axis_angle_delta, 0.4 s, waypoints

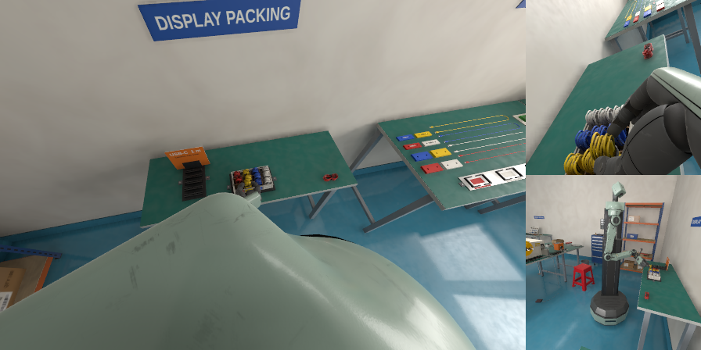R 227 407 888, 37 81 -46, 89 -45 -6, 16, tips 20 31 148, 21 78 150, 8 54 76, -13 51 67. Base. Head 56 59. Camera 68 56 1597, 29 43 -85, 83 -56 0

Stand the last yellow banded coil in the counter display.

position: 0.4 1.1 -2.3; rotation: -0.93 0.37 0.00 10.4; gripper: 0.1; thumb: 0.1 0.8 -0.2; index: 0.1 -0.7 -0.2; middle: 0.0 -0.1 0.1; ring: 0.0 0.0 0.0
base: 0.0 0.0 0.0
head: -0.1 0.0
